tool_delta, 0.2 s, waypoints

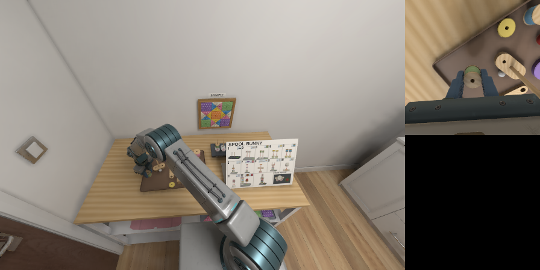R -334 786 469, 0 100 0, 36 0 93, 30. Base. Camera 1616, 0 70 72, 100 0 0

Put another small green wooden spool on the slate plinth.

R432576475500500500490 B501500500
